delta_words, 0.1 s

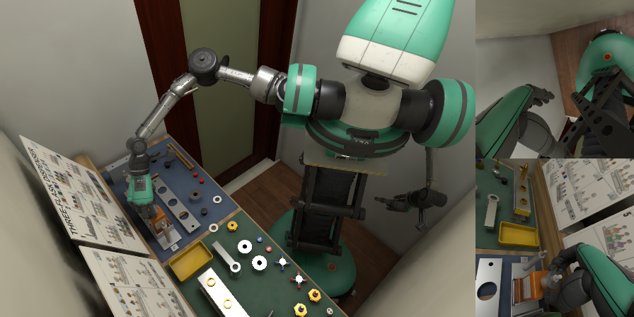R -282 844 513, 0 100 0, 10 0 -100, 28, tips 15 24 124, 24 69 125, 6 65 125, -10 40 66, -22 39 59. L 582 1012 639, -66 56 50, -69 -71 -12, 96, tips 15 12 123, 21 -106 124, 4 -106 125, -13 -107 122, -28 -104 102. Base. Camera 1846, 0 76 66, 100 0 0

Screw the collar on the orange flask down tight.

R up 1 cw 6 close 18t502523494i499488498m500493497r500500497l501501498 B500500500
